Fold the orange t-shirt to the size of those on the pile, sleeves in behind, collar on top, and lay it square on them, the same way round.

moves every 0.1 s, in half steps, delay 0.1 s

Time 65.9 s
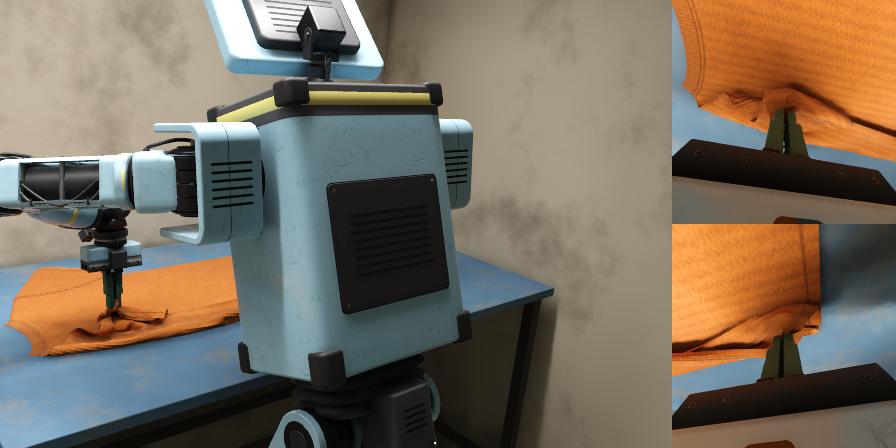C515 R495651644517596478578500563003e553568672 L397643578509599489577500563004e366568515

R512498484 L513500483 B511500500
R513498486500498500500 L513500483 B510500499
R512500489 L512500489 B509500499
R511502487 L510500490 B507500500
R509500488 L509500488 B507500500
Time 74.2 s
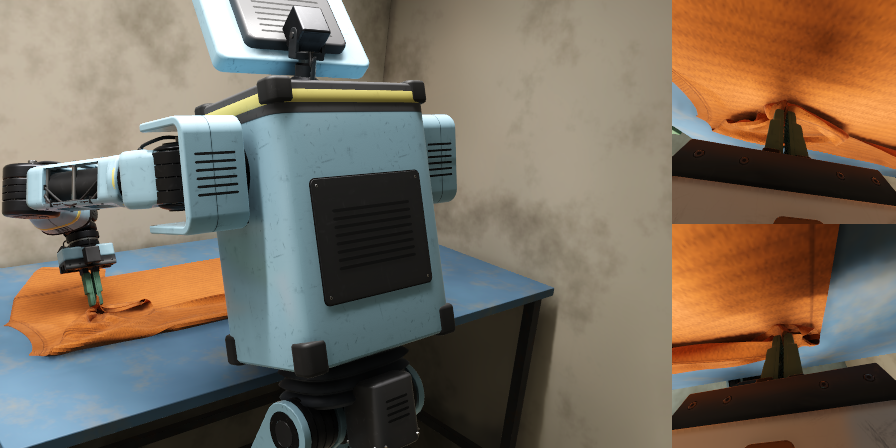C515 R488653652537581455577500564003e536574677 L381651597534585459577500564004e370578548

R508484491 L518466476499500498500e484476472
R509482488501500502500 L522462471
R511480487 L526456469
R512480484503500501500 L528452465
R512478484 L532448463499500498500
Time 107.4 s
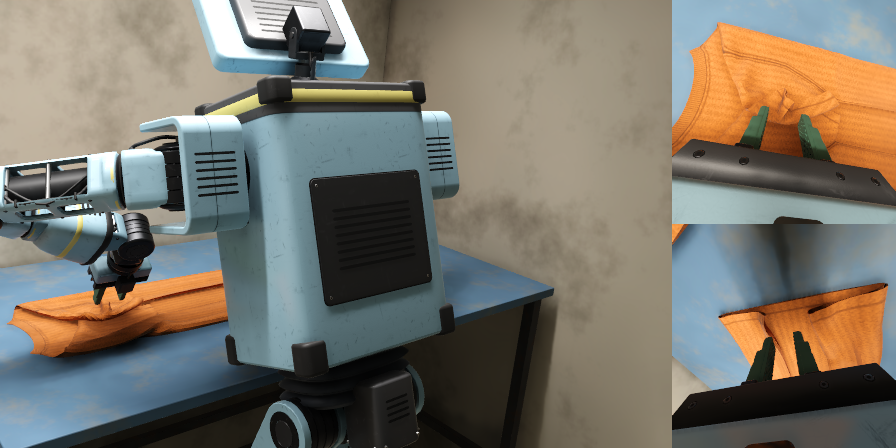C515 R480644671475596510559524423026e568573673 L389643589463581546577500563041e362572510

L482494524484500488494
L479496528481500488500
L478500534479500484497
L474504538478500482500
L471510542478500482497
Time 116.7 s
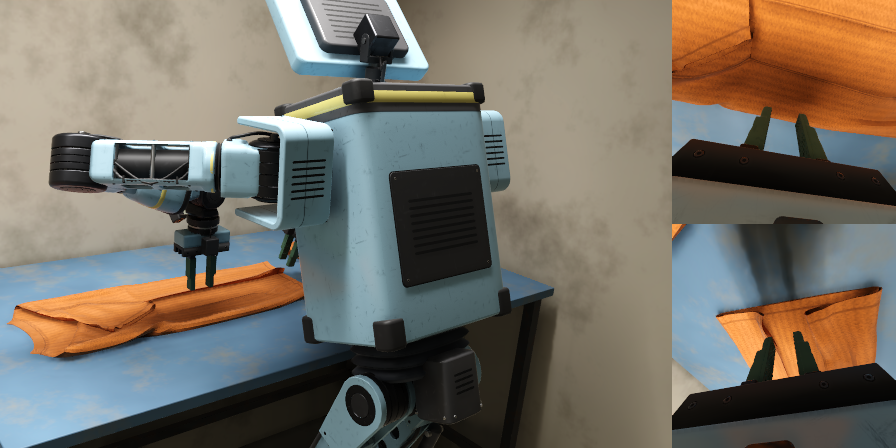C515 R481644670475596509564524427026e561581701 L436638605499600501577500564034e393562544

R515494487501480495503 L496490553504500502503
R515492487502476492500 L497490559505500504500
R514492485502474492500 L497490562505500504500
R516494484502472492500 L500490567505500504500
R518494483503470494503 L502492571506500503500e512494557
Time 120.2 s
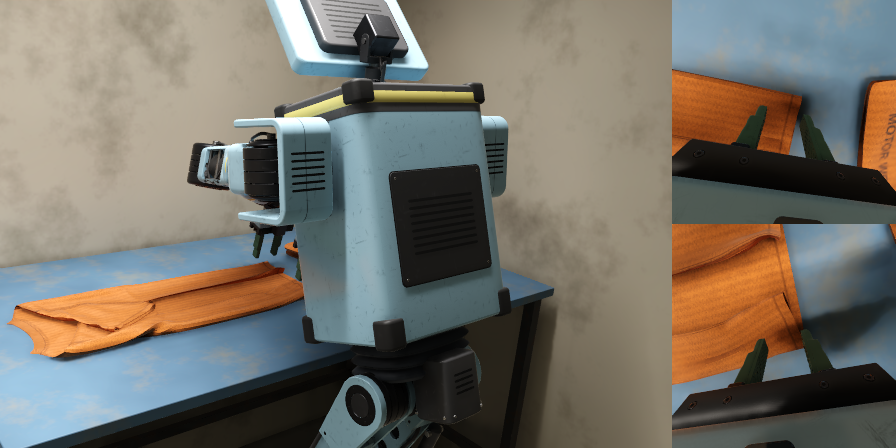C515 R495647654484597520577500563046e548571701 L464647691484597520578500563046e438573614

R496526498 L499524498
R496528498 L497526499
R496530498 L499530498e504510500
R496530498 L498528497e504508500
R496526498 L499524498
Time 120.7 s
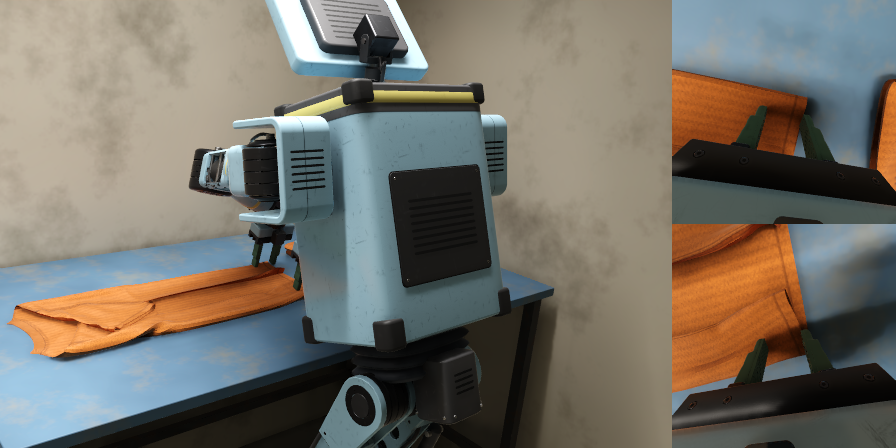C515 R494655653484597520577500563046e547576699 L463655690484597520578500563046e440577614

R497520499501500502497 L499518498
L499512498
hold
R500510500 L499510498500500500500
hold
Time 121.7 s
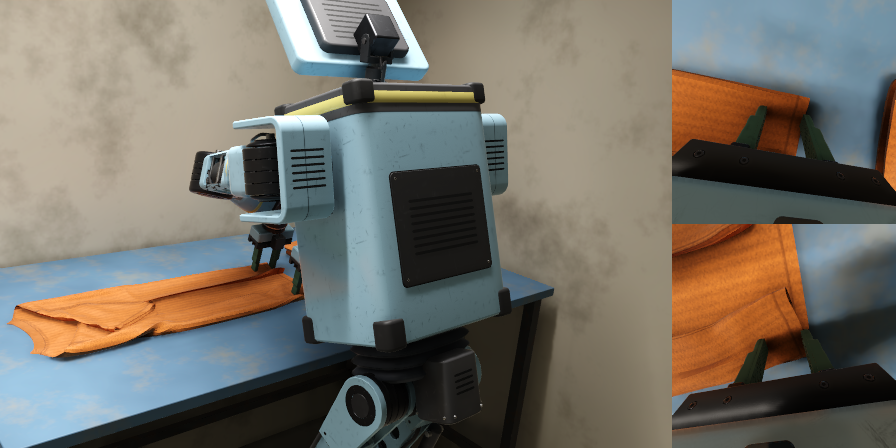C515 R494657653484597521577499564047e546577699 L463656690484596521578499563046e440578614

hold
hold
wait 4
R500508500498500501496 L499508498498500501493
hold
hold
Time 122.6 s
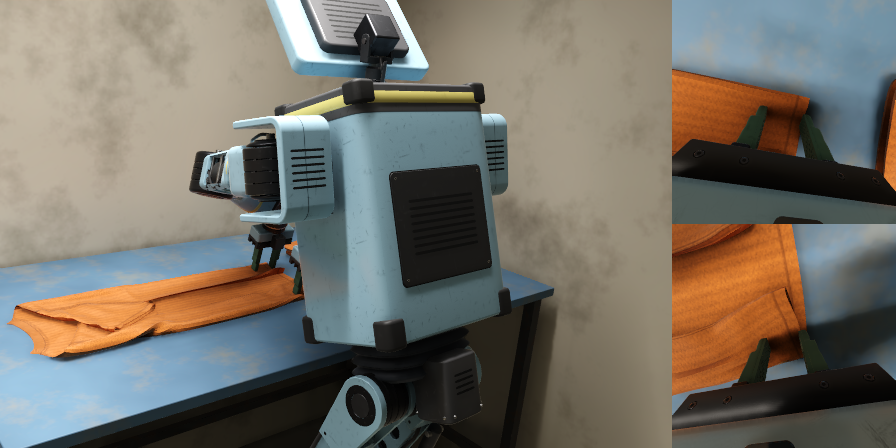C515 R494657653484597520577500564040e546577699 L463656690484596521578500563040e440578614

hold
R501508502500502500494 L497508499497500499495
hold
R500508500498500501494 L497508499500500500493
hold
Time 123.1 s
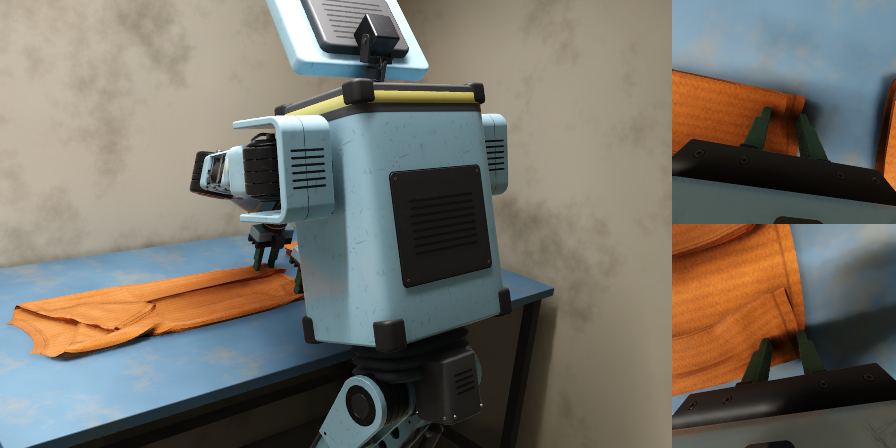C515 R494657653484596521577499563029e546577699 L463656690484597520578500563029e440578614

R500508500497500499493 L497508499498500501495
hold
R500508500500500500500 L499508498498498501497
hold
L499508498500500500500
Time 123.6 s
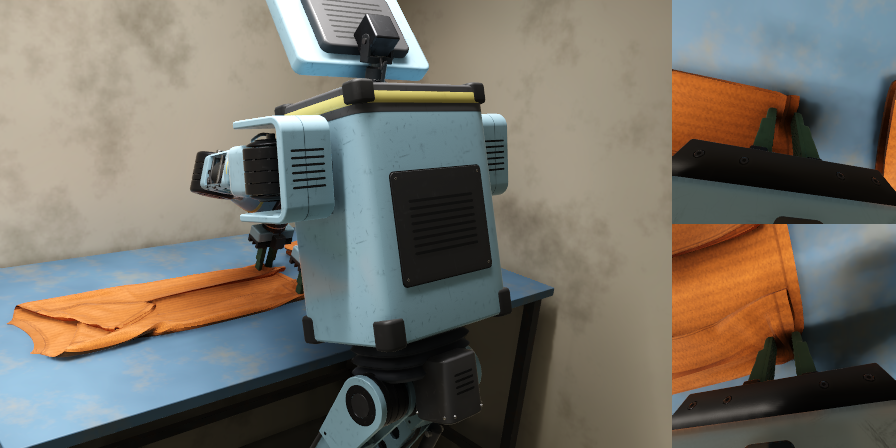C515 R494657653484596521577499564023e546577699 L463656690483597520577500564021e440578614

R500508500498500501495 L498508497500500500496
hold
R500508500500500500497 L497508499
R500508500499500498493 L497508499497500499493
hold
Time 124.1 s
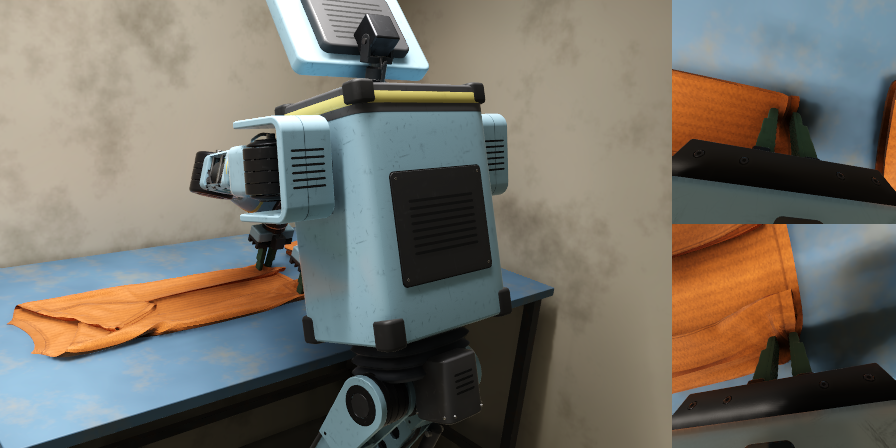C515 R494657653484596521577499564012e546577699 L463656690484597520577500564012e440578614

hold
R501508502498500501496 L499508498500500500496
hold
hold
hold
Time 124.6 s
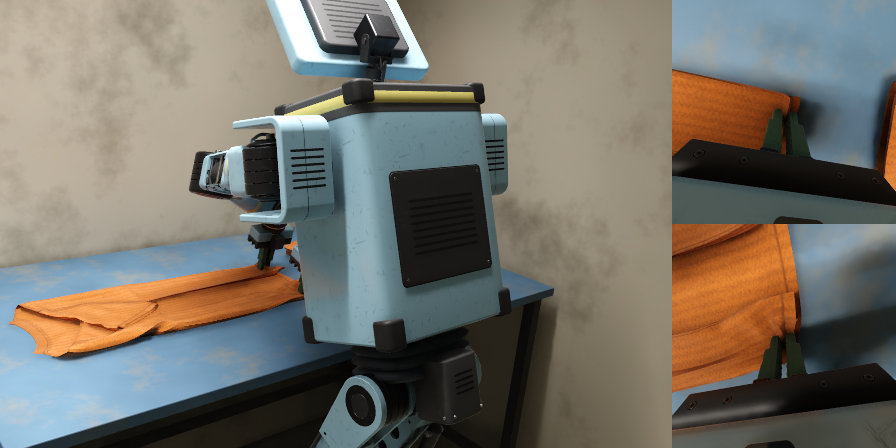C515 R494657653483597520577500564008e547577699 L463656690484597520577500563007e440578614

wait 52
R498502501 L499502498
R496494498 L495494496
R495488496 L493488495
R495480496500500500495 L493480495
R494476494 L494476494
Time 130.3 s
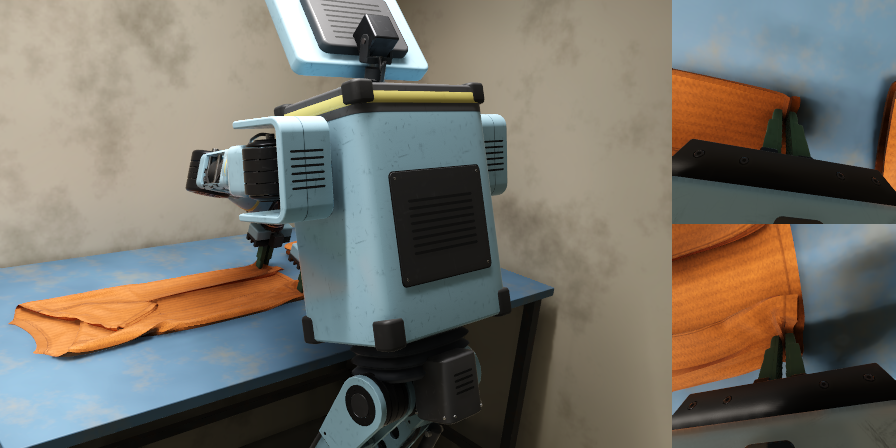C515 R493654652483597520577500564004e546576699 L462654689484597520577500563007e437577613

R494472494 L495472496
R495470496 L495470496
R495466496 L494466497
R498462497 L496462498e490472499
R499456498 L499458498
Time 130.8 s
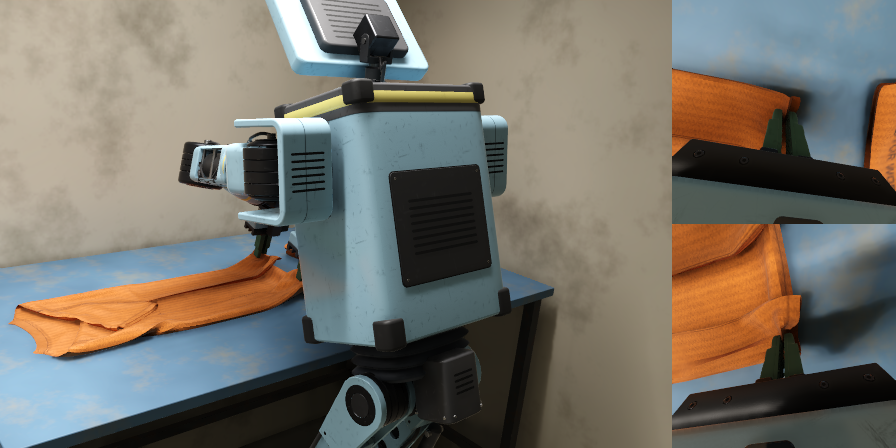C515 R491646651483597520577500564004e544572699 L460646688484597520577500563007e434573612

R500452500 L500452500
R503448501 L502448499
R503440501e500456504 L501440502
R503436501 L501438502
R504434502 L501434502e496460500
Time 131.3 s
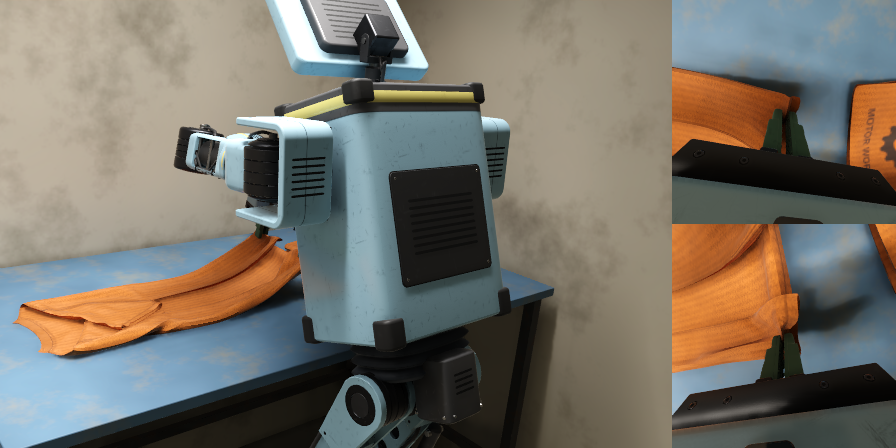C515 R491632651483597520577501564004e545563700 L461631688484597520577500563007e432565612

R502434503 L504432502e501456502
R504436502 L505434504
R504438502502500499500 L505440504
R505442504 L504444502
R505444504 L504444502
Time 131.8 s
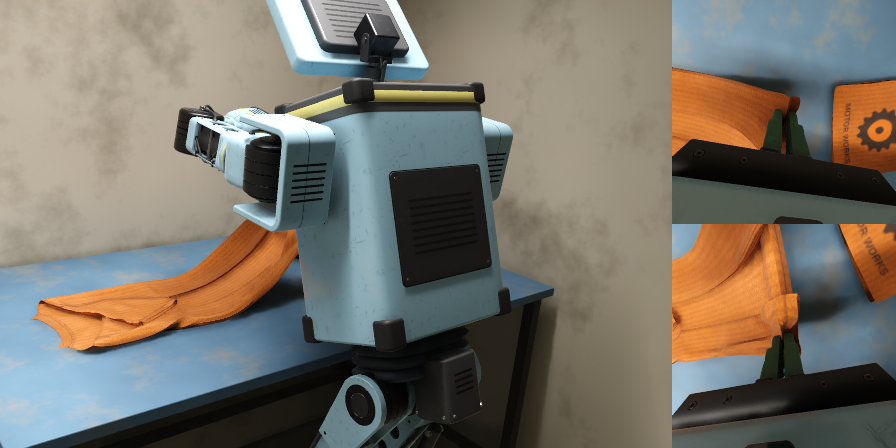C515 R492613652483596520577500563004e548549701 L462612689484597520578500563007e431553612

R505448504 L506446506
R505450504 L506450506
R506454506 L506454506
R507458505 L505456504
R506462506 L505460504e511472503
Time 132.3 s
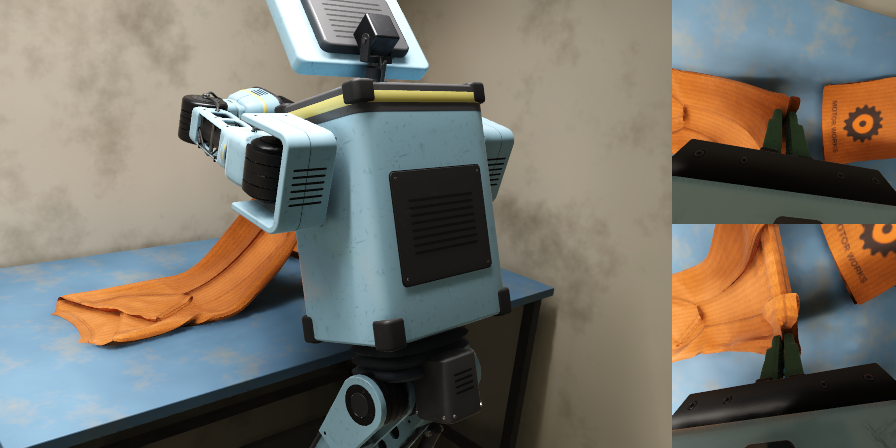C515 R494600653483596520577500563004e551543701 L463600690484597520578500563007e433548612

R505464504 L505466504
R505468504 L506470506
R505474504 L505474504
R504486502 L502484503
hold
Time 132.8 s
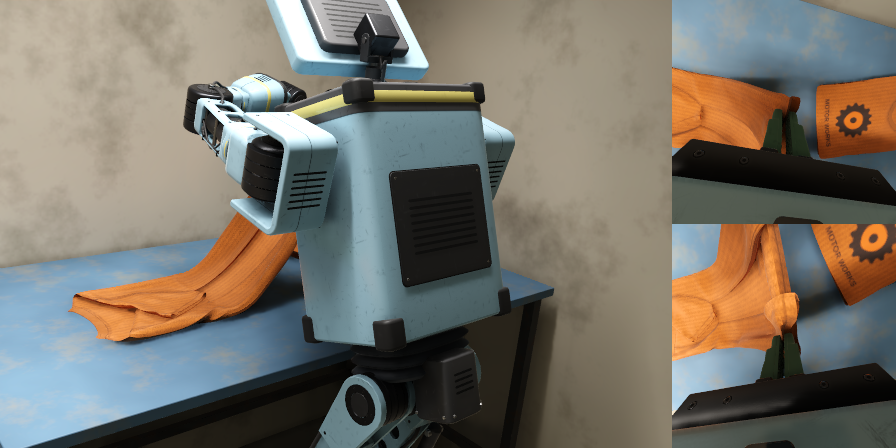C515 R495592654483597520577500563004e554538701 L464591691484597520578500563007e436543613

hold
hold
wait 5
R501512502 L503512501
R504524502 L504524502
R506534506e505516504 L507536505
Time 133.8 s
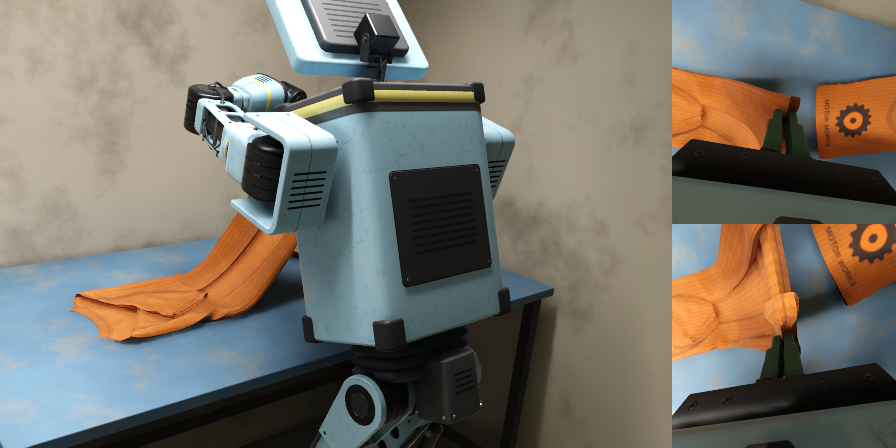C515 R495594654483597520577500563004e554540701 L465594691484597520578500563007e436544613

R508538507e507516505 L508538507
R507536505 L507536505
R505528504 L505528504
R502516503 L502516503
hold
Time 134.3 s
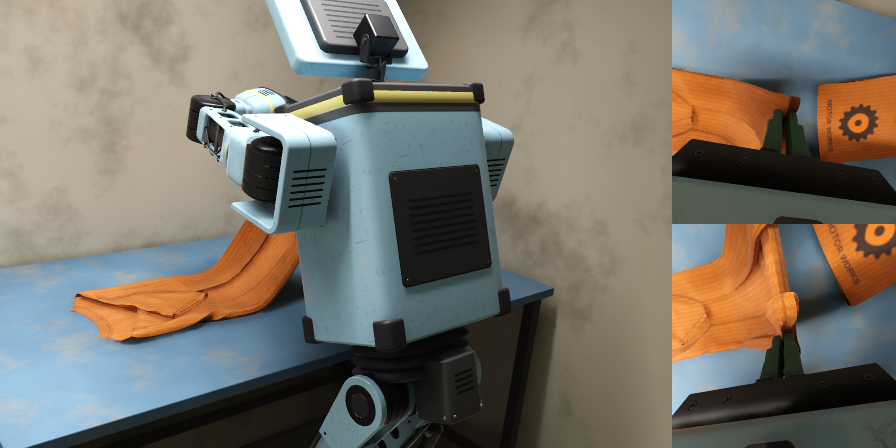C515 R497602656483597520577500563004e556543702 L466602693484597520578500563007e437548615

hold
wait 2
B500501500
B500504500
R499500498 B500509500
L499500498 B500514500
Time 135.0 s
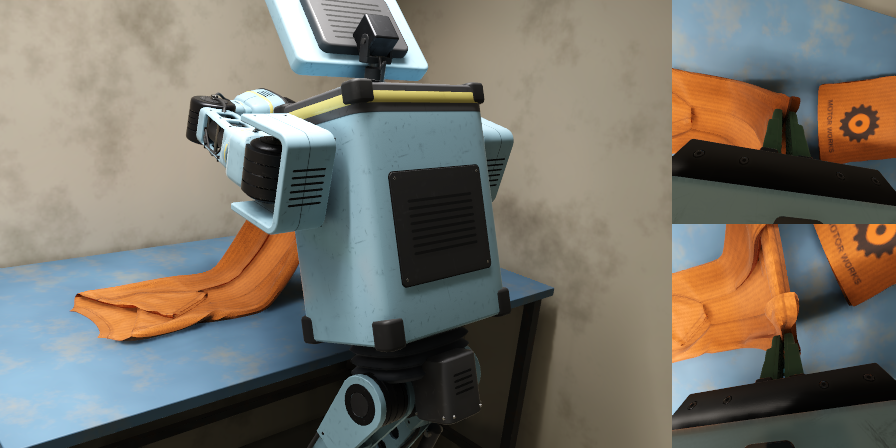C515 R496603655483597520577500563004e555544702 L466602692484597520578500563007e436549614

R498500497 B500518500
B500522500
B500526499
B500530499
B501533499
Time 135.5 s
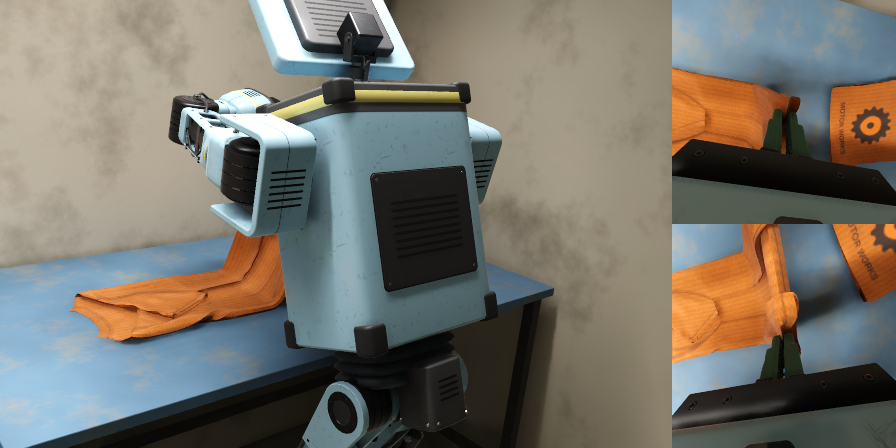C515 R486603647483597520577500563004e545544693 L456602684484597520578500563007e426549606

B501535500
B500536500
B500537500
B500538499
B500537499
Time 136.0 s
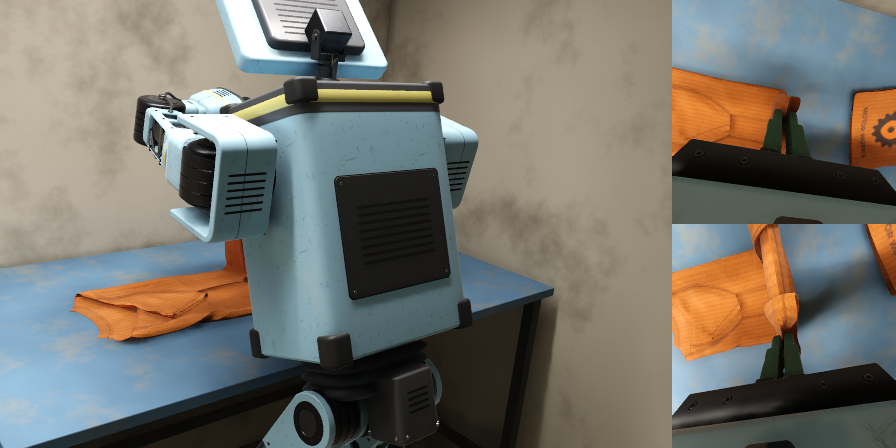C515 R471603634483597520578500563004e530544681 L441602672484597520578500563007e411549594

B500536499
B501535500
B501533500
B500530500
B500526499
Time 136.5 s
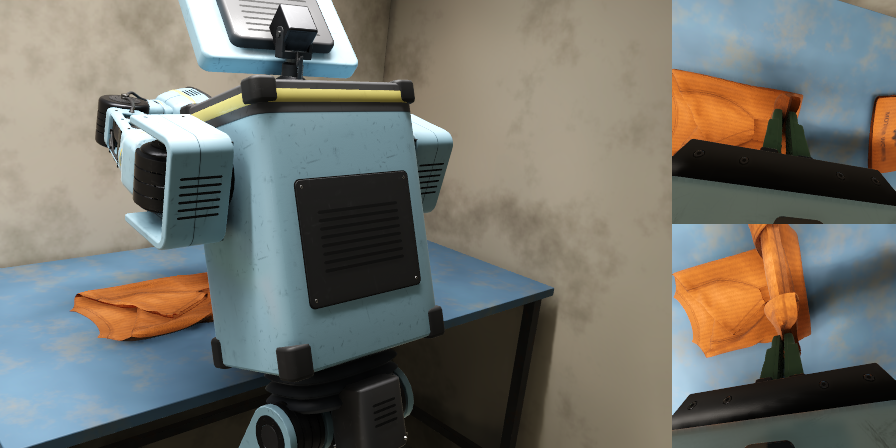C515 R458603624484597520578500563004e518544672 L427602661484597520578500563007e399549584

B500523499
B500519500
B500514500
B500509500
hold
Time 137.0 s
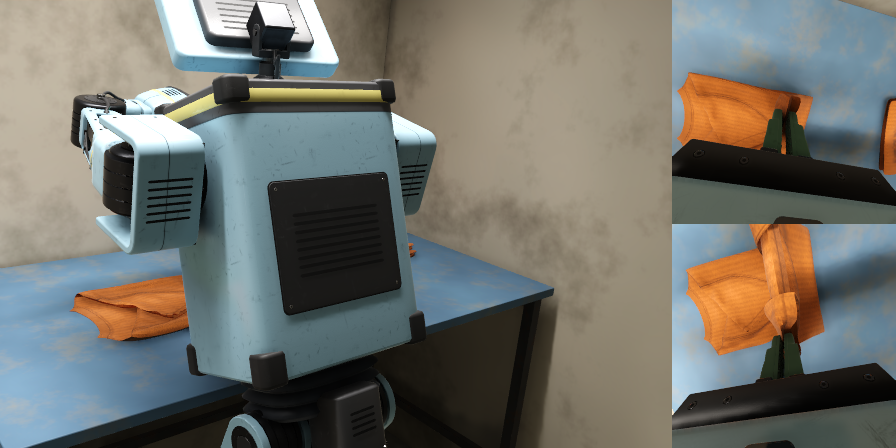C515 R449603617484597520578500563004e509544664 L419602654484597520578499563007e390549577

hold
hold
hold
hold
hold
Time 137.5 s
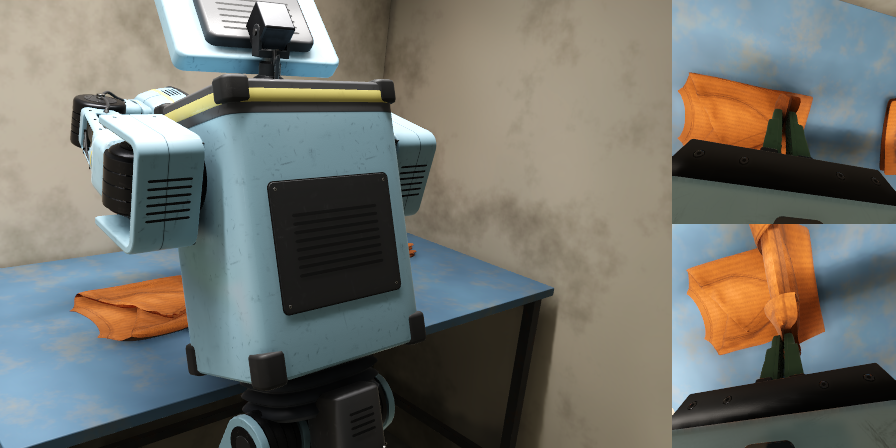C515 R450603617484597520578500563004e509544664 L419602654484597520578500563007e390549577

hold
hold
hold
hold
hold
hold
